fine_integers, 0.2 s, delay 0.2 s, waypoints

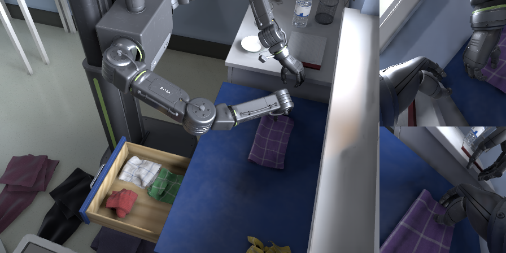R 590 4 134, 0 0 -100, 11 99 0, 27, tips 13 19 104, 18 59 105, 3 59 105, -11 60 102, -23 61 92. L 610 100 221, 10 -2 -99, -96 25 -10, 29, tips 13 -18 105, 18 -60 105, 3 -60 105, -11 -60 102, -23 -62 92. Base. Camera 606 -992 1217, -23 60 -77, 95 32 -3
58995,440,13398,-1678,-31345,16,2748,1291,1905,10414,1759,5901,10512,294,5925,10531,-1068,6019,10204,-2342,6132,9175,60987,10018,22135,-18748,24363,-1232,2918,1294,-1832,10452,1759,-6012,10542,340,-6007,10495,-1052,-6026,10233,-2319,-6239,9153,0,0,0

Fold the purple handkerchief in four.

59082,216,12627,-1859,-31347,15,2735,1304,1890,10415,1758,5920,10516,295,5851,10487,-1037,6046,10234,-2335,6117,9174,61033,10087,22084,-18748,24365,-1234,2953,1252,-1778,10464,1762,-6006,10544,296,-6063,10576,-1049,-6032,10230,-2312,-6245,9150,41,-2,0
